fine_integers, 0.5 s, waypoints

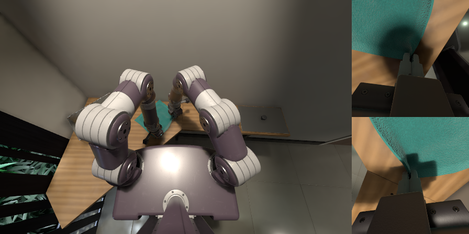R 431 7 840, 0 0 -100, 77 63 0, 4. L 284 124 838, 1 0 -100, -63 -78 -1, 5. Base. Head 0 63. Camera 6 1 1658, 45 0 -89, 0 -100 0
43146,677,83954,13460,28355,47,439,28383,12401,83836,-29585,10444,-131,505,0,0,0,25,10985

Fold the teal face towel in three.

43078,491,86138,13434,28371,49,176,28826,12875,86072,-29338,11159,-107,0,1,-10,-5,34,10983
